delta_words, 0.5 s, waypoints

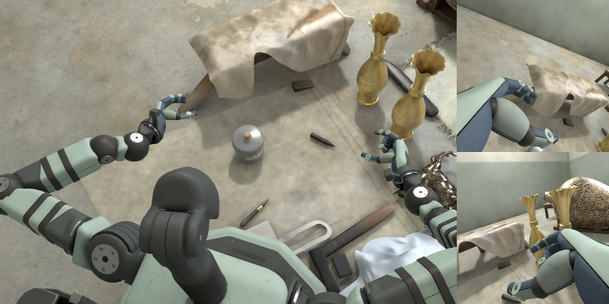R 238 1095 598, -70 43 57, 56 -14 81, 38, tips 13 4 104, 13 74 105, 5 37 62, -8 33 55. L -231 1025 705, 86 33 39, 47 -25 -84, 56, tips 13 -5 104, 20 -73 105, 5 -74 105, -9 -34 56. Camera 1353, -10 87 48, 99 12 0

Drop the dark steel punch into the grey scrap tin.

R left 42 down 107 away 77 tipnear 13 cw 6 tipright 7 close 18t500515499i501484499m500500499r500500500 L right 45 down 88 near 1 tipaway 2 cw 1 tipleft 22 close 14t500492500i500507500m500507500r500500499
